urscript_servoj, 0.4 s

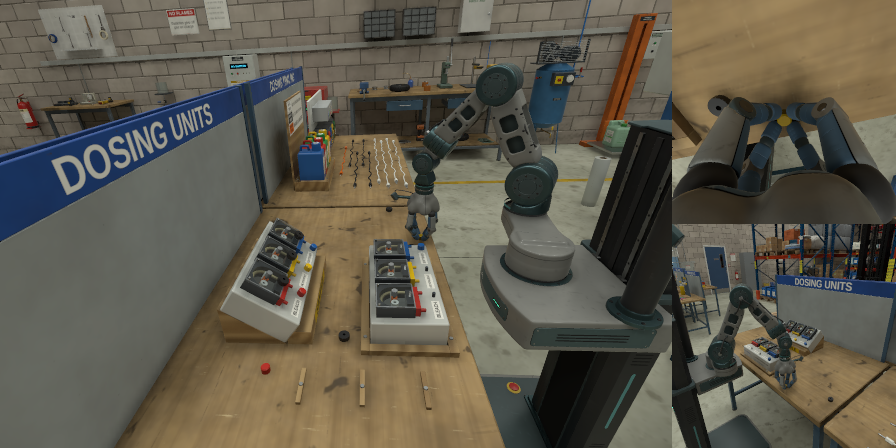R joints 99 -67 19 130 0 31 118, 286 -320 21, 0 0 -100, -87 -50 0, 17, tips 0 -17 158, 18 0 159, 0 19 158, -18 0 159. Torso joints 581. Base. Camera 473 723 612, 9 -88 -46, -100 -8 -5
servoj([1.7274, -1.1729, 0.3254, 2.2764, -0.0002, 0.5398, 2.0628])
rq_move(228)
set_thumb([0.000, -0.017, 0.158])
set_index([0.018, 0.000, 0.159])
set_middle([0.000, 0.019, 0.158])
set_ring([-0.018, 0.000, 0.159])
set_torso([0.581])
set_base([0.000, 0.000, 0.0000])

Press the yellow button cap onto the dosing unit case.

servoj([1.7250, -1.1733, 0.3127, 2.2763, -0.0002, 0.5523, 2.0656])
rq_move(255)
set_thumb([0.000, -0.005, 0.151])
set_index([-0.004, 0.000, 0.147])
set_middle([0.000, -0.001, 0.147])
set_ring([0.004, 0.000, 0.147])
set_base([0.000, 0.000, -0.0005])
